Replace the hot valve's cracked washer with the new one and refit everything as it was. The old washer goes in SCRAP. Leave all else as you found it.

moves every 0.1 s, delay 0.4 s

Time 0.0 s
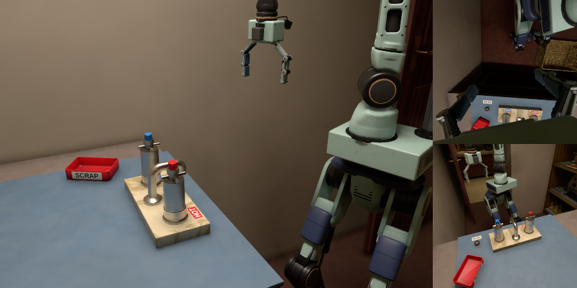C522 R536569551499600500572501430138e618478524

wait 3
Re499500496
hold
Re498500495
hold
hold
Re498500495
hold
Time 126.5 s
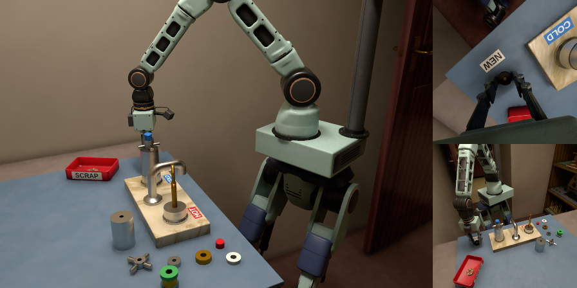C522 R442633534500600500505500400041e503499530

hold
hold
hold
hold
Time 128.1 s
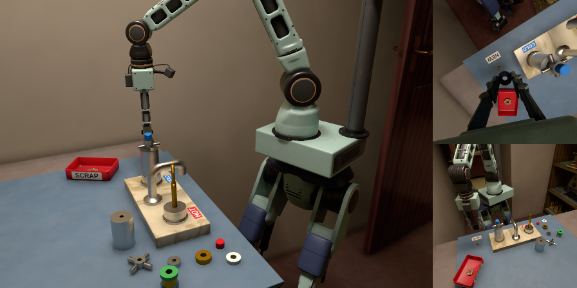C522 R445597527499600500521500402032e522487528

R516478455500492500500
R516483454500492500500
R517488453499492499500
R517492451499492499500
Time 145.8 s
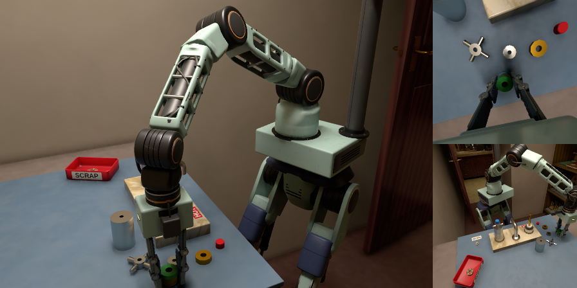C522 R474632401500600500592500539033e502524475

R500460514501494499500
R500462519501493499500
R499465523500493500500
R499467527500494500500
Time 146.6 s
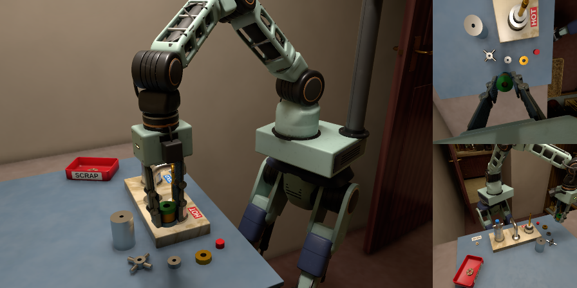C522 R474600412499600499585501553033e508507488

R499486540501494499500
R499490541501493499500
R499494540500493500500
R499497538500494500500
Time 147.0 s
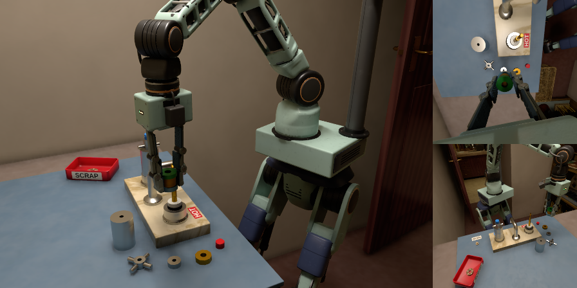C522 R473590427499600499579501562033e513497500

R499502528501494499500
R499505517501494499500
R500505508
hold
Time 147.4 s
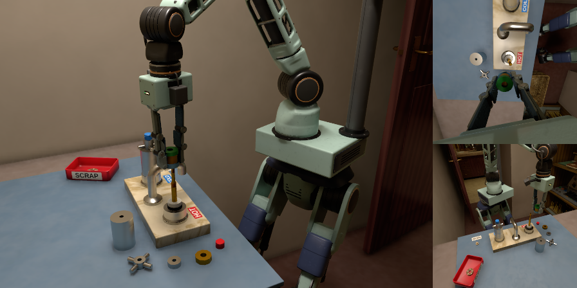C522 R473586445499600499572501569033e519489513

hold
hold
R500511500
R500523500
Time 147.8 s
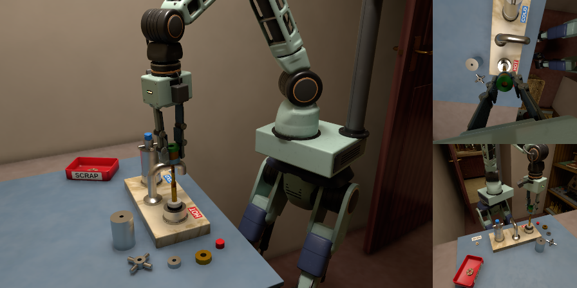C522 R473588452501600500567500574033e522487517

R499529500
R500527500
R501522500
R500517500
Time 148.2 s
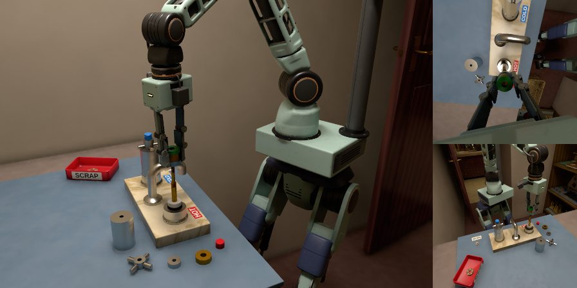C522 R473591452500600500568499574033e521488517

R500521500
R500526500
R500526500
R501521500
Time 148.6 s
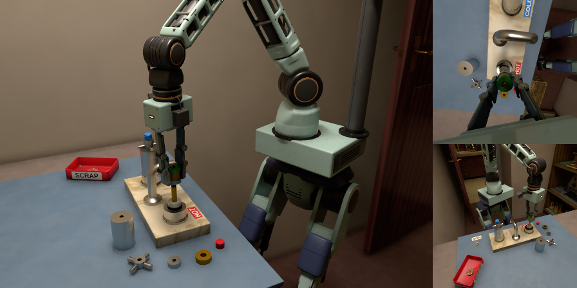C522 R472602452500600500568499574033e516491515

R501512500
hold
R500501501
hold
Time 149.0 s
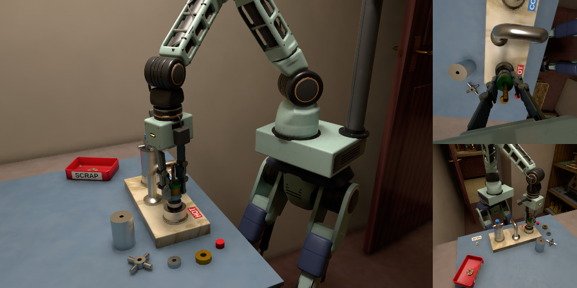C522 R472613452501600500568499574033e512494513

R500501500500500500513
R500501500
hold
hold
R500497500
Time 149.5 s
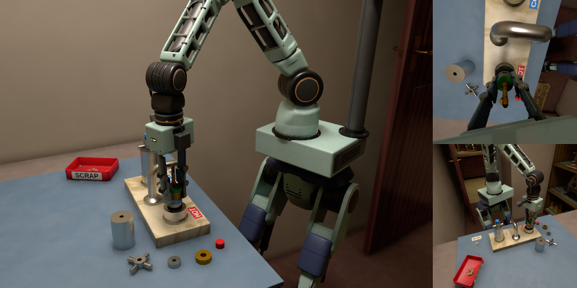C522 R472615452500600500568500574033e511495512

R500484500
R500469500
R500456500
R500450499500499500504
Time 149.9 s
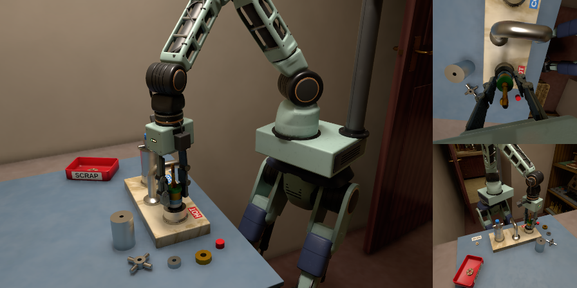C522 R472615452500600500568500574046e511495512

R502456495500494500500
R506466488500489500500
R515485475501485499500
R523504462501482499500
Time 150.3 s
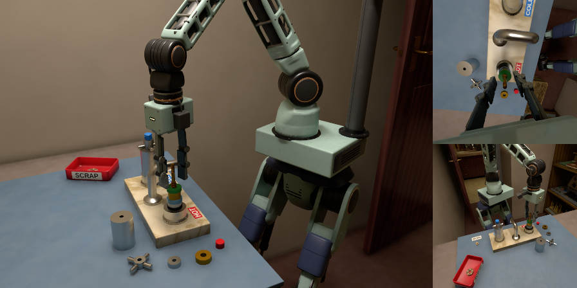C522 R472600452500600500568500574046e517491515

R524520457500481500500e481514480
R523529461499481500500
R520537468499481500500
R517543472499481500500
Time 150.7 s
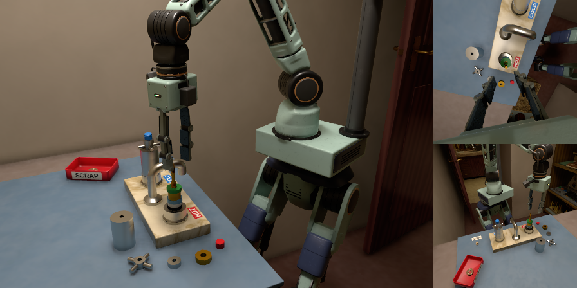C522 R476588446500600500556500583050e521488515

R513548478500481500500
R509550485499481500500
R505544492499481500500
R502534497499482500500
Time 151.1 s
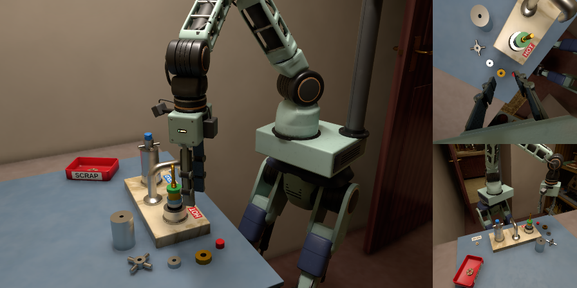C522 R487602428500600501526499597050e513495505

R501519499499488500500
R500506500499495500500
hold
R500500501500500500500
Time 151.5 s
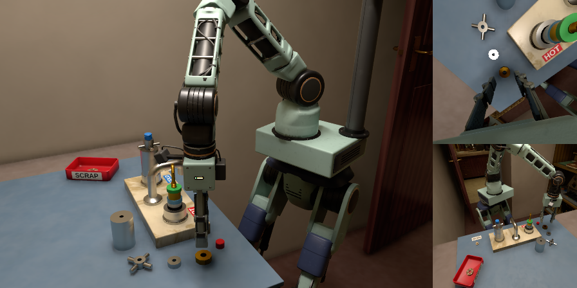C522 R490621422500600501501499600050e504505495

hold
hold
R500510500
R500521500
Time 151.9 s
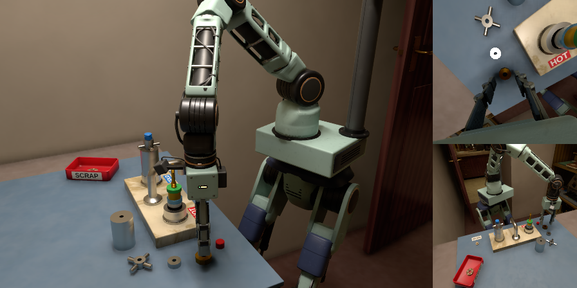C522 R491626422500600500489500599050e502508494

R500523500
R500516500
R500508500
R500502499
R500500500
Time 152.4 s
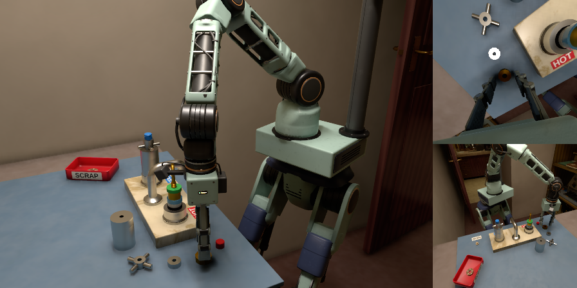C522 R491630422500600500489500599050e501510493

R500500500500500500489
hold
hold
hold
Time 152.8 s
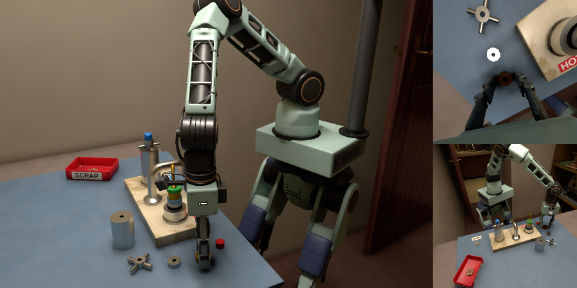C522 R491635422500600500489500599050e500512491

R500500500500500500460
hold
hold
hold
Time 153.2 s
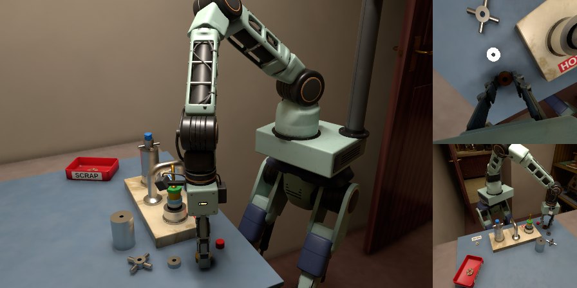C522 R491635422500600500489500599039e500512491

hold
hold
hold
hold
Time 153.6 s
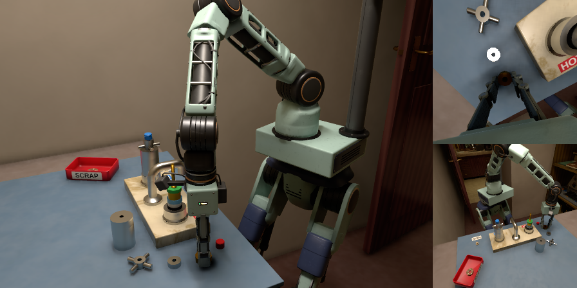C522 R491635422500600500489500599033e500512491

R500486500
R500472501
R499459502500499500500
R497453503500498500500
R495450507500497500500
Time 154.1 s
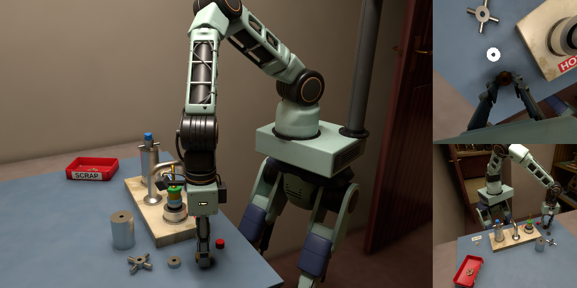C522 R491635422500600500489500599033e500512491

R494451511500497500500e510482523
R490453517e510484525
R486457522501498499500e512484525
R484462527501497499500
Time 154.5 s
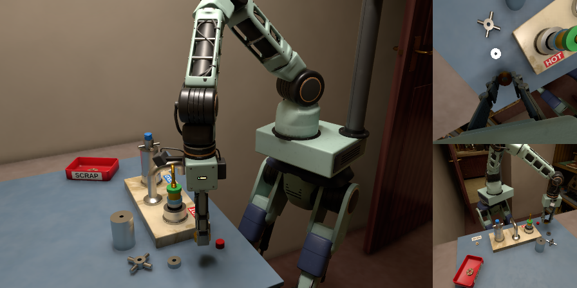C522 R490621422500600500488500599033e504504497

R481467532500497500500
R478476537500497500500
R477484539
R480495532501498500500
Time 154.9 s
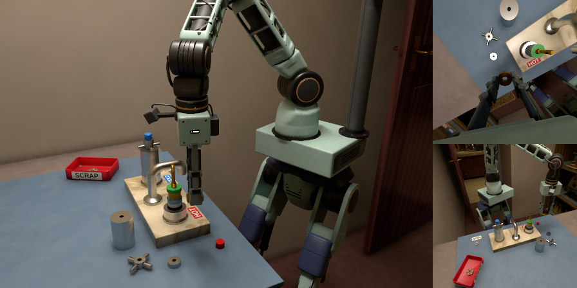C522 R486598430500600500484500599033e510496508

R486504524501497500500
R492505512
hold
R500500500
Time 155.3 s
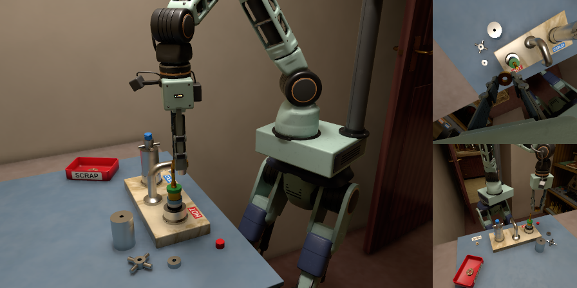C522 R476586445500600499480501598033e515491520

hold
R500502500
R500511500
R500522500
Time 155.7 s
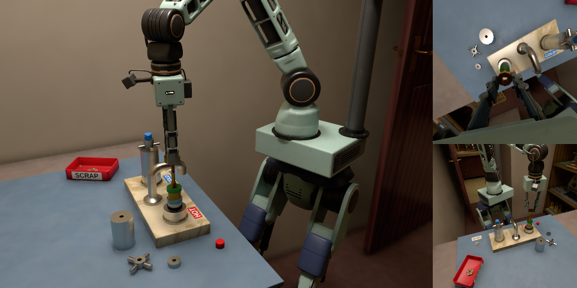C522 R472588452500600500477500597033e515490523

R500529500
R500528500
R501521500
R501513500
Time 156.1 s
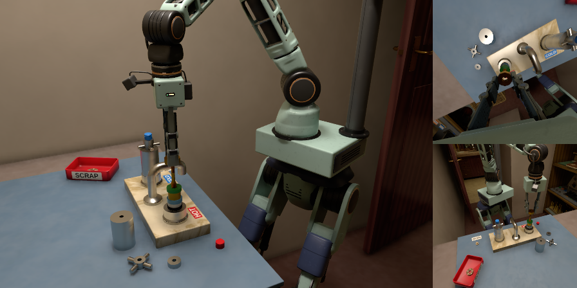C522 R472590452500600500478500597033e515491523

R500506500
hold
hold
hold
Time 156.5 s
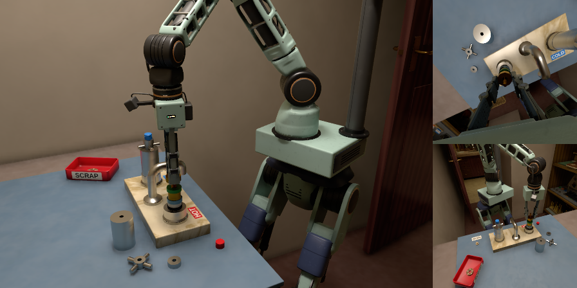C522 R472601452500600500478500597033e510494521

R500502500
R500503500500504500500
R500502500500522500500
R500502500500541500500
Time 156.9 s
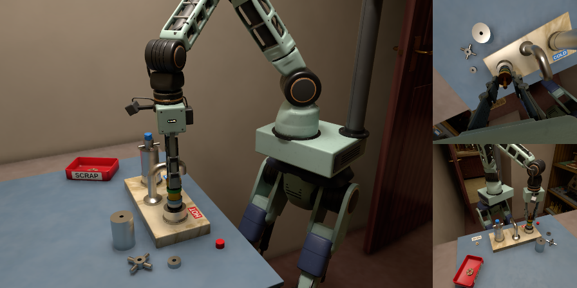C522 R472603452500600500478500597033e510494521

R500502500500550500500
R500502500501552500500
R500502500501553500500
R500502500501553500500e508497492
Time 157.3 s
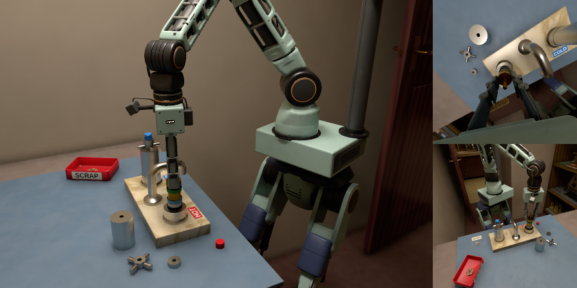C522 R472603452500600500492500600033e510494520

R500502500501553500500
R500502500501552500500
R500502500501553500500
R500502500502552500500
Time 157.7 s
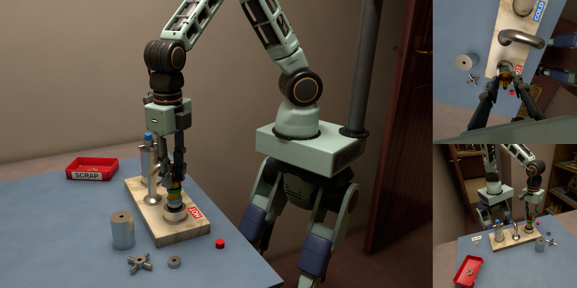C522 R472603452500600500563500578033e515491515

R500502500502552500500
R500502500501553500500
R500502500501553500500
R500502500501553500500
